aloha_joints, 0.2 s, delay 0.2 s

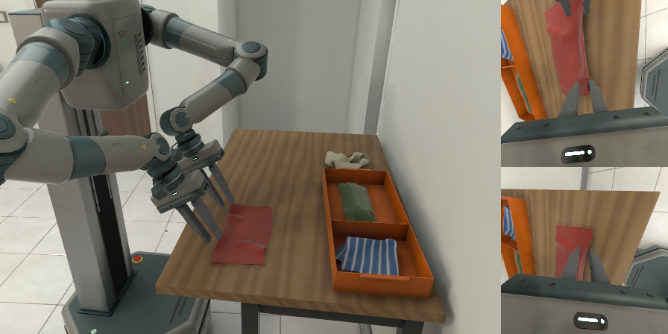R joints 58 78 -98 141 23 -61 -8, 432 -360 45, 49 5 -87, -87 1 -49, 23. L joints 79 -16 -113 105 -132 89 40, 434 -202 49, 49 -5 -87, -87 -3 -49, 23. Torso joints 772. Base. Camera 639 -1117 625, -13 88 -45, 99 14 -1
[1.381, -0.274, -1.976, 1.834, -2.298, 1.555, 0.703, 0.18, 1.006, 1.364, -1.716, 2.453, 0.403, -1.062, -0.144, 0.18, 0.772, 0.000, 0.000, 0.000]

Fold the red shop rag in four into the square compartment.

[1.379, -0.149, -1.816, 1.881, -2.198, 1.547, 0.817, 0.24, 1.124, 1.390, -1.655, 2.431, 0.745, -1.081, -0.255, 0.23, 0.772, 0.000, 0.000, 0.000]
